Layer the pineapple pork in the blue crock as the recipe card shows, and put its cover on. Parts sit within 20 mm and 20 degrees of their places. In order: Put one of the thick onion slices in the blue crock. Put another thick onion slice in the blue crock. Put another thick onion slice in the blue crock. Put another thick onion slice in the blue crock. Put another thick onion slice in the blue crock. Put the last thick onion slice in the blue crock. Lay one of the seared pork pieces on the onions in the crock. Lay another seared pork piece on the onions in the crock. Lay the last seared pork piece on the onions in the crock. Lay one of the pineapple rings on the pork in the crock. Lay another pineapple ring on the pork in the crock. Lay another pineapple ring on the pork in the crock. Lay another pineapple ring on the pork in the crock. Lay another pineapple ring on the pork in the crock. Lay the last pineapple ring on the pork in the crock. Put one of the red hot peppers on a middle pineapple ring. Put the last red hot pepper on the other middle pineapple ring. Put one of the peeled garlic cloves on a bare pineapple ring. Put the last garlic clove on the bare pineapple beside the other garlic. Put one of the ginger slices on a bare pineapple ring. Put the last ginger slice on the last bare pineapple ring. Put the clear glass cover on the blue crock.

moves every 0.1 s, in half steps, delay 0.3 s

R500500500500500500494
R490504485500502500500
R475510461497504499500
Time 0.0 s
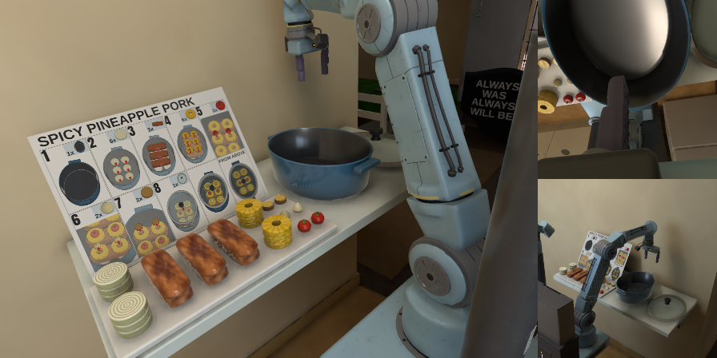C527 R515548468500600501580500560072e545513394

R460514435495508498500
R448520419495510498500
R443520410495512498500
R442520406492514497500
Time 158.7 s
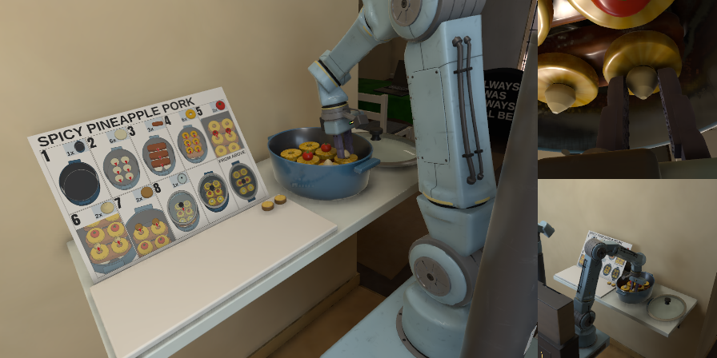C527 R534592442511598486579500561022e554507379

hold
R499498498
R496496497
R496482497
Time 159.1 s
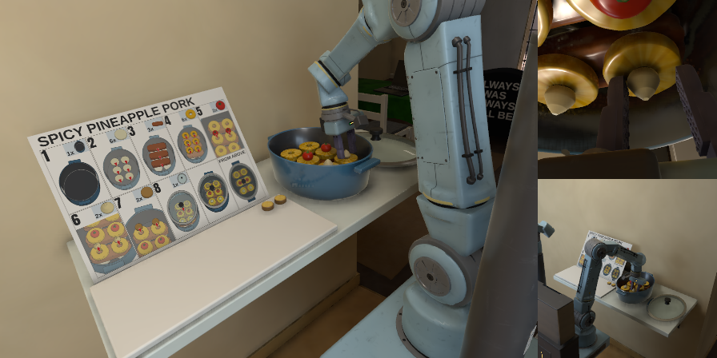C527 R534592442511598486579500561034e554507379

R497458499500498500500
R496434495500490500500
R489418492499476498500
R480418485499468498500
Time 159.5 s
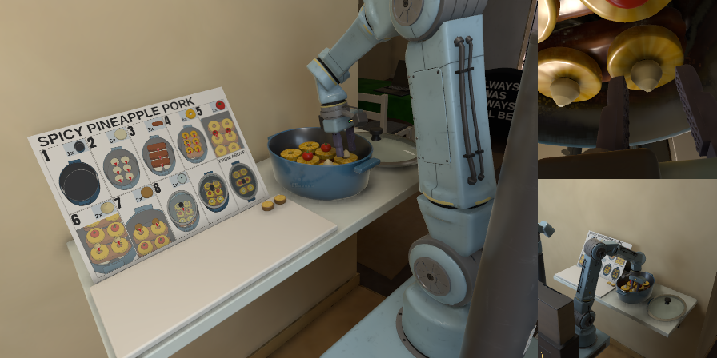C527 R534589441511598486579500561034e554507378

R468434475499466498500
R458452467498464496500
R453470463498464496500
R451486462498464496500
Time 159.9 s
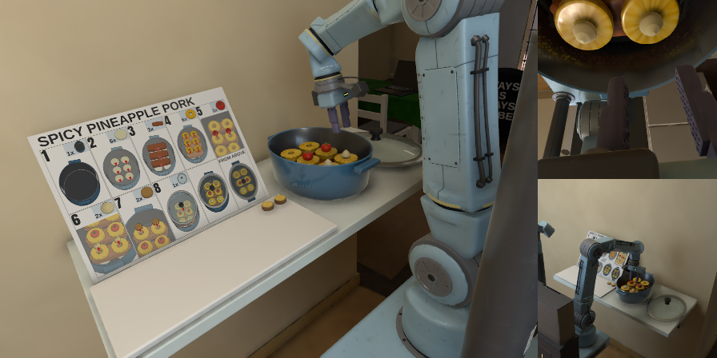C527 R530572439514598489567499575034e556506373

R447494459496464497500
R448504461496464497500
R450514460499464498500
R451524462499464498500
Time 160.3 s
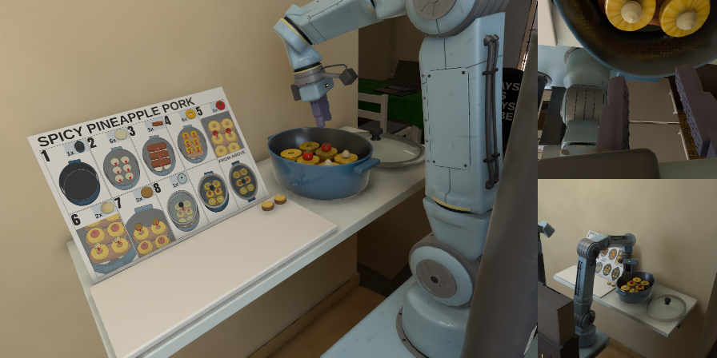C527 R520566431520598492544498590034e556506369

R451534463499464498500
R455546466498464496500
R458556467498466496500
R462558472499468498500
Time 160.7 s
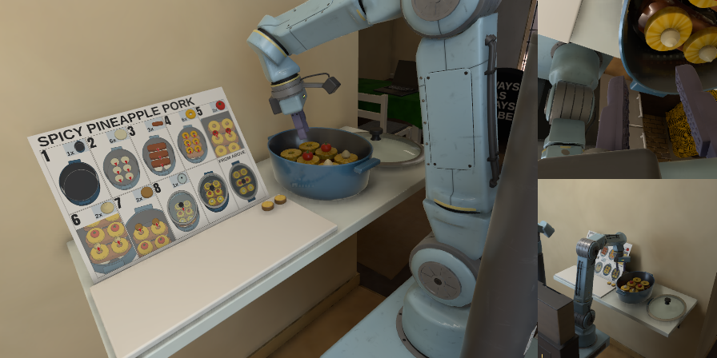C527 R508570423523597497517499598034e554506368

R468556475500474500500
R479542484500482500500
R490520494
hold
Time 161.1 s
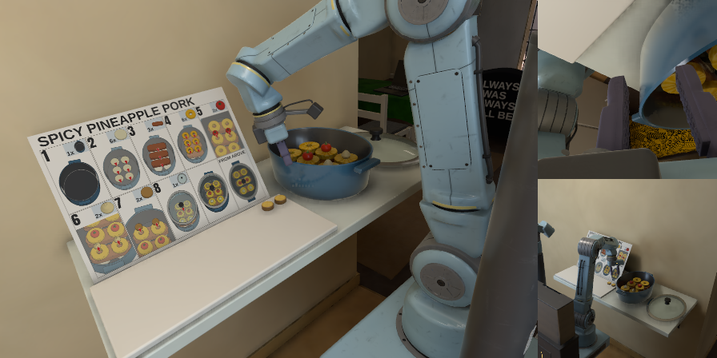C527 R499582416526597502492500600034e549506370

hold
R493528503500500500506
R486558507
R485574510
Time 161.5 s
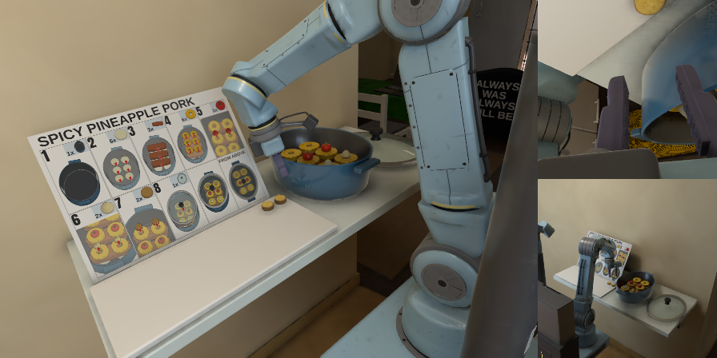C527 R497586415526597504486500599034e547507371

R488570508
R493556503
R498538501
R500518500
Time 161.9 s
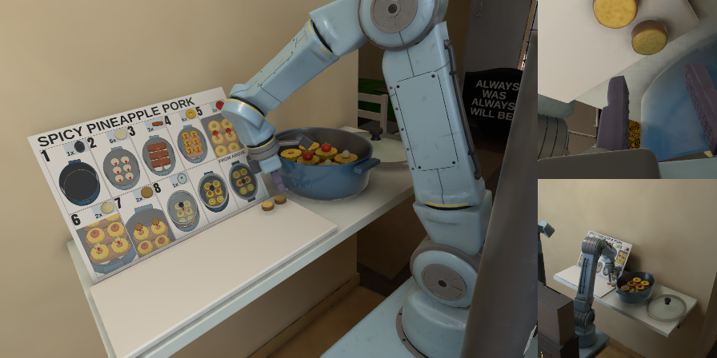C527 R494598416526597503486500599040e542509376

R500506500
hold
hold
R500500500500500500485
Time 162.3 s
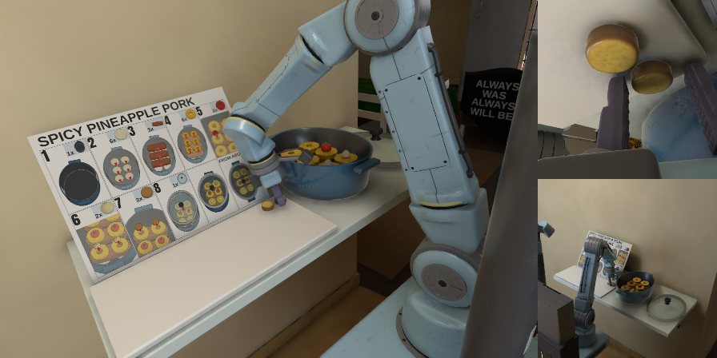C527 R494606417526597503486500599040e538510379

hold
hold
hold
R500496500
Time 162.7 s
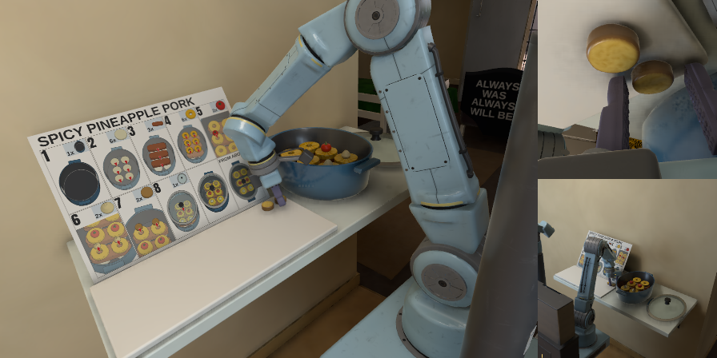C527 R494606417526597504486500599037e538510379

R500476500
R500454500500500500496
R500426504
R502404513
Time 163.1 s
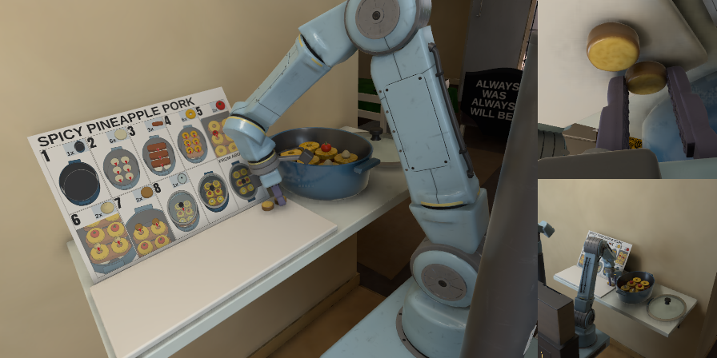C527 R494605417526597503486500599028e538510379

R508406534
R512420563
R518450589
R523480602
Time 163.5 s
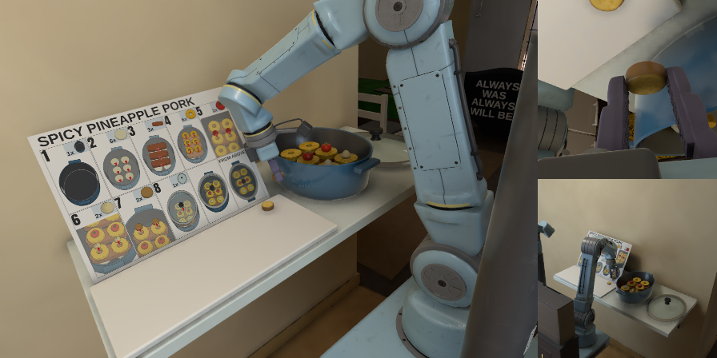C527 R494587418525597504486500599027e543508375

R522498611
R522504607
R520506592
R517504576
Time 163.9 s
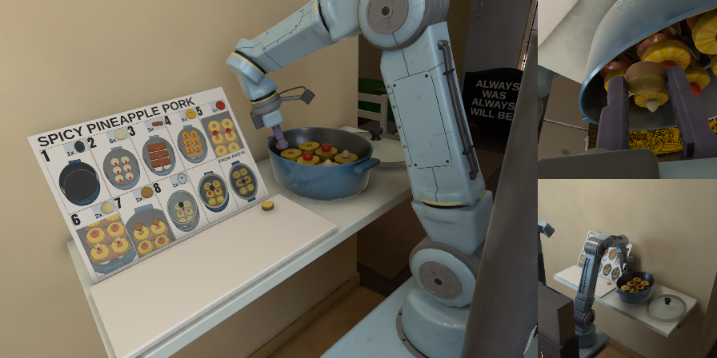C527 R499578438526597503487500599027e543509380

R507502543
hold
hold
hold
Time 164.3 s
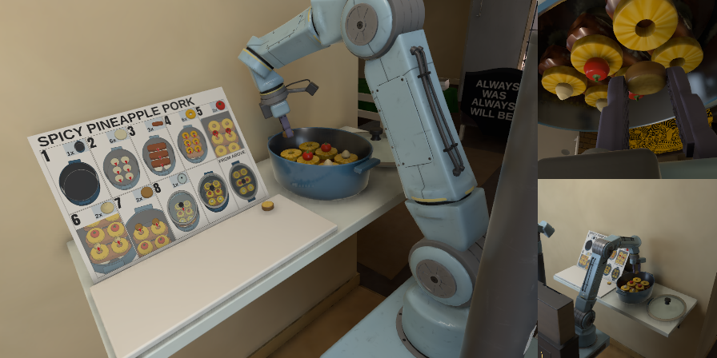C527 R504579456526597503487500599027e539513391

R502520499
R503540496
R501548497
R502544499
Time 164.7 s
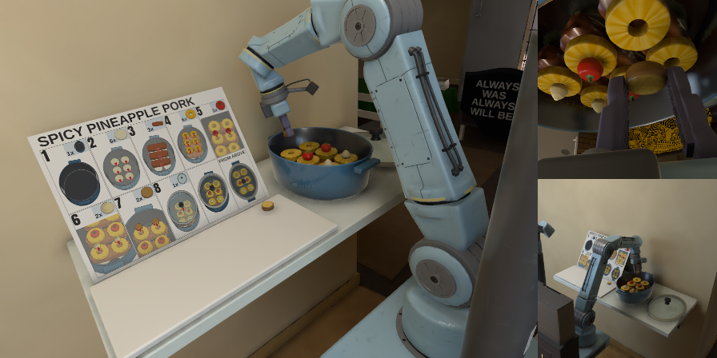C527 R503579457526597504486500599027e539514392

R500536500
R500522500
R500512500
hold
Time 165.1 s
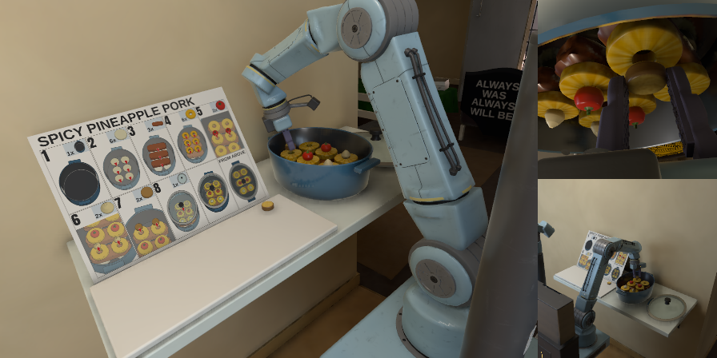C527 R504589457526596504486500599027e538515393

hold
hold
R500500500500500500510
hold
hold
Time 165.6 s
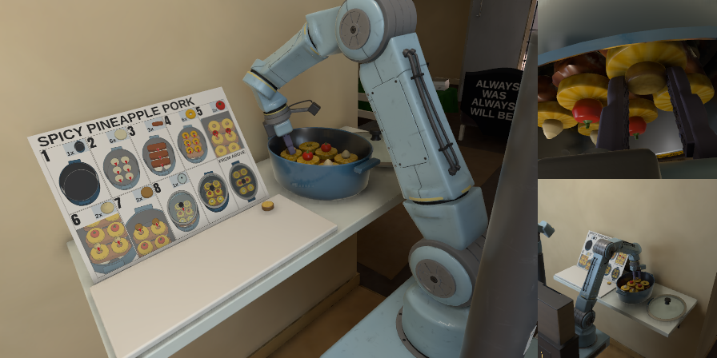C527 R504591456526597504486500599027e538515394

hold
R498488496500502500500
R498466492500504500500
R495456476501512502500
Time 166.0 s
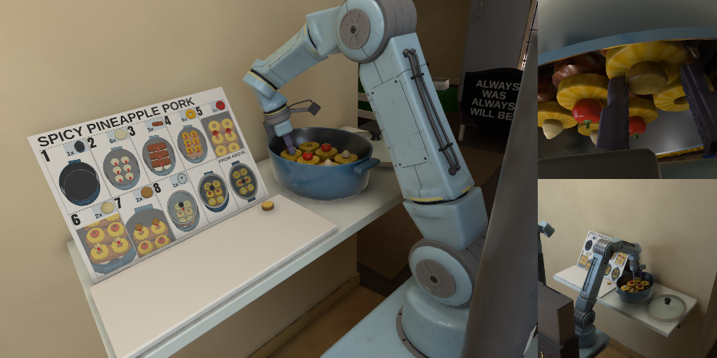C527 R504591456526597504486500599038e538515394

R485460454501524502500
R478470440501532502500
R476478441501534502500
R479482442499536503500
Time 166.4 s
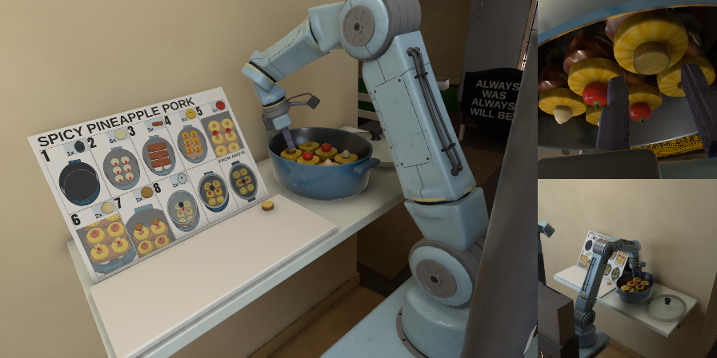C527 R503586454525597503491499600038e539514391

R478486444499534503500
R479488448502534504500
R479490448502536504500
R479494448501534502500
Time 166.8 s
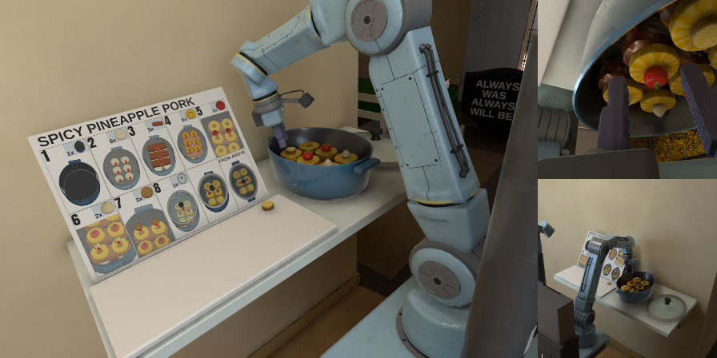C527 R498580441524597497517499599038e540511385

R478500446501534502500
R479504448501534502500
R479508448500536504500
R478516446500534504500
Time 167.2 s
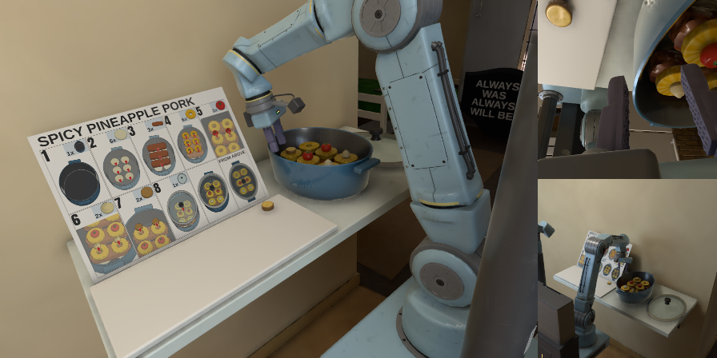C527 R493578430520598492542498591038e541510380

R477522442501534502500
R478526444501532502500
R480532450501528502500
R486524467501520502500
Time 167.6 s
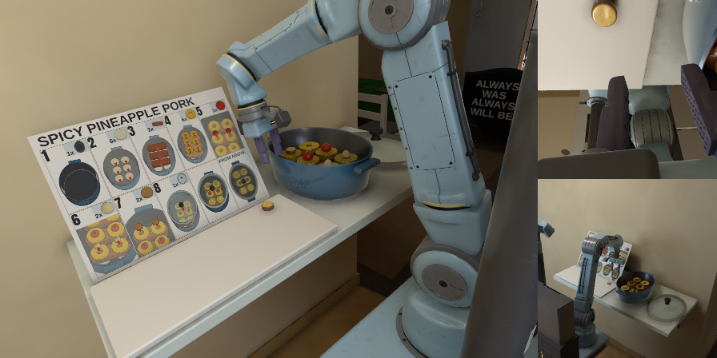C527 R488580418515598488564499577038e542509376

R492512484
hold
hold
hold
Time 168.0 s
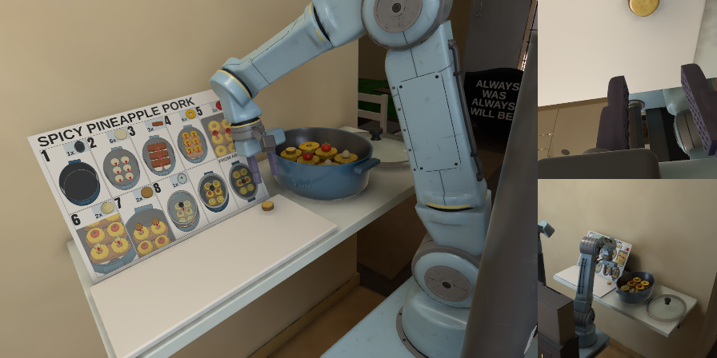C527 R483586408511599487579500562038e542508373

R497528512
R495558522
R494574525
R496572520
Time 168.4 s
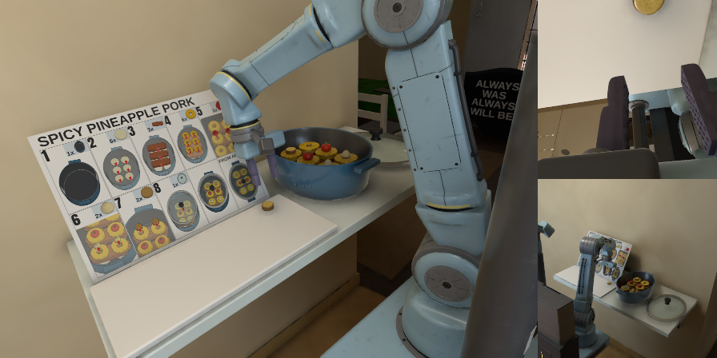C527 R483587407510599487579500561038e542508373

R497556512
R497536504
R500518500
hold
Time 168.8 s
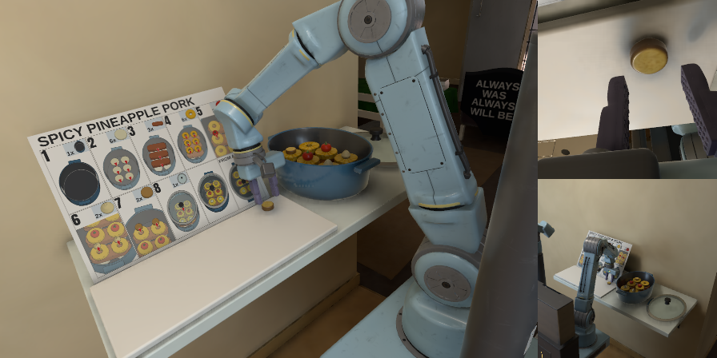C527 R482602412511598486579500561038e536511379

hold
hold
R500500500500500500487
hold
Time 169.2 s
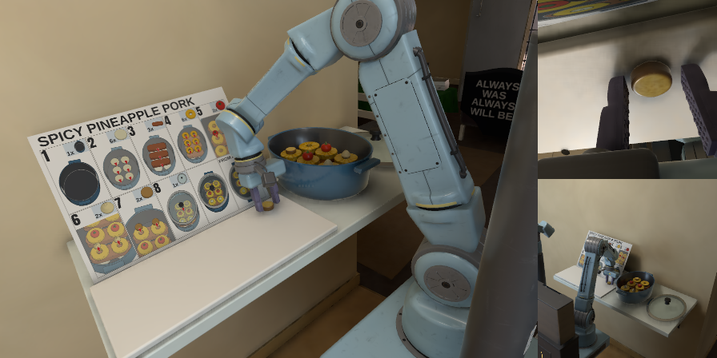C527 R482606413511599487579500561038e533512381

hold
hold
hold
hold
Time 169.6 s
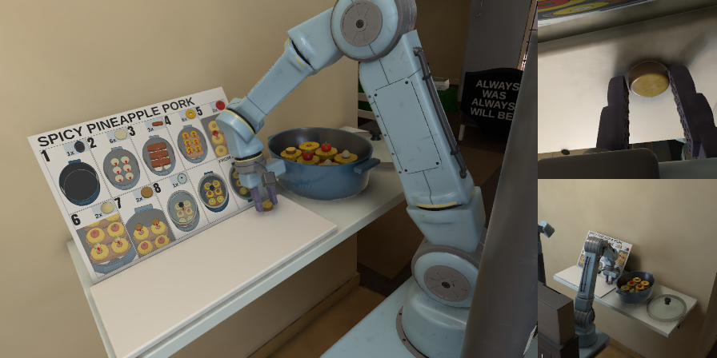C527 R482606413511599487579500561028e534512381

R500496500500500500496
R500480500
R501458502
R506434513
R514418529
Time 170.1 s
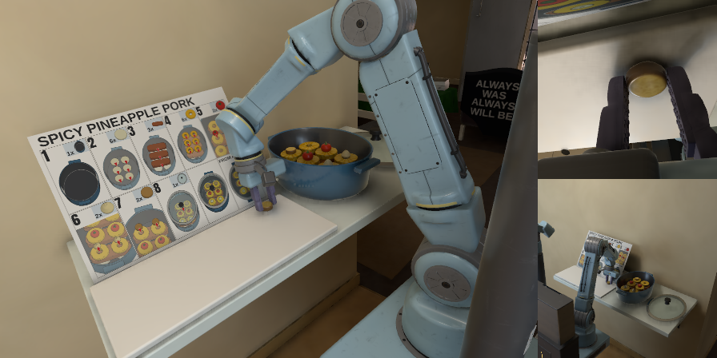C527 R482605413511599486579500561028e534512380

R524416546
R531426560
R537440573
R543452581
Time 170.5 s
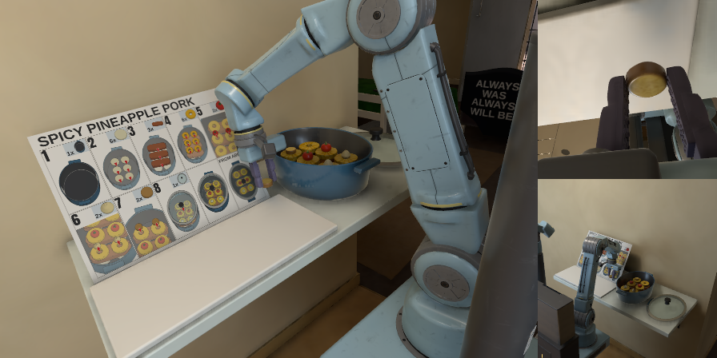C527 R484590417510599487579500561028e539510378

R547468588
R548486590
R548500595
R547508593
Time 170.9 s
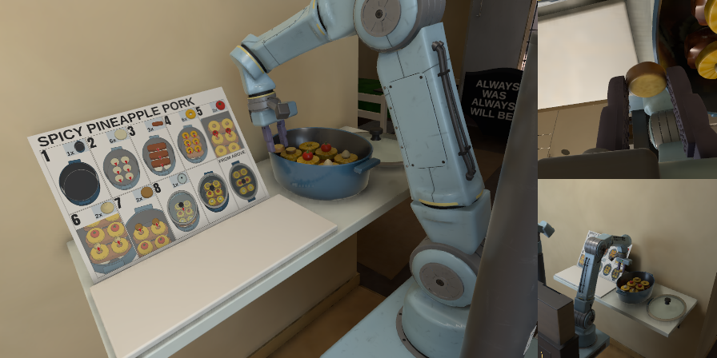C527 R494577433511599486579500561028e542510380

R549512592
R547512588
R541510576
R531508560500500500500
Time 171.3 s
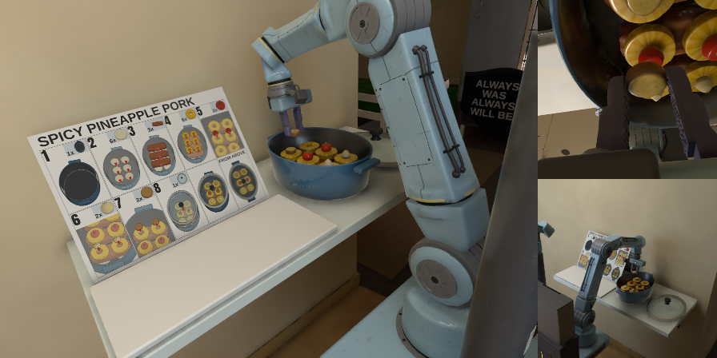C527 R505577453511598486579500561028e541513390

R517504532
R504502509
R500500500
hold
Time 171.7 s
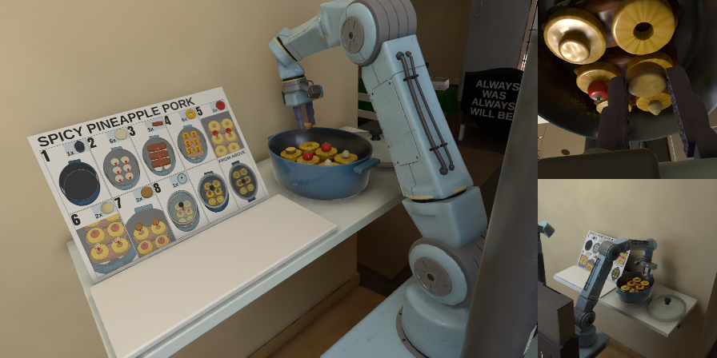C527 R513579468511598486579500561028e540517400

R499504498
R500520496
R502536495
R501544497
